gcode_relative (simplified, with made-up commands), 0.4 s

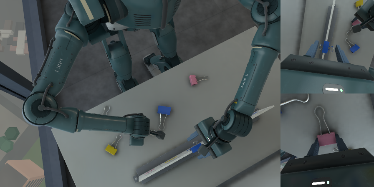R 410 -245 13, -6 -9 -99, 88 -48 -1, 50. L 563 -90 168, 9 -40 -91, -100 1 -10, 55. Base. Camera 495 -271 1003, -21 12 -97, 47 88 1

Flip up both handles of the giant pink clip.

T1 G91 G1 X-8.2 Y23.3 Z41.0 A7.5 B-0.6 C3.8 S40.6
T2 G91 G1 X-9.3 Y10.9 Z22.9 A-0.8 B0.2 C0.0 S55.4
